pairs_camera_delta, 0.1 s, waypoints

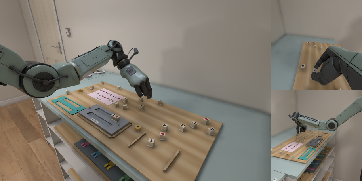R 55 18 682, 39 76 52, 43 34 -83, 4, tips 19 38 148, 21 70 150, 8 53 84, -13 50 75. Base. Camera 1220, -1 -92 -40

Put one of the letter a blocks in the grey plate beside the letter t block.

position x=-20 y=+2 z=-16 rotation rx=+0.6 ry=-11.8 rz=-4.5 grip=-4 thumb thumb_x=+0 thumb_y=+2 thumb_z=-1 index index_x=+0 index_y=-3 index_z=-2 middle middle_x=+0 middle_y=+0 middle_z=+0 ring ring_x=+0 ring_y=+0 ring_z=+0 | base forward=+1 left=+0 turn_left=+0.0
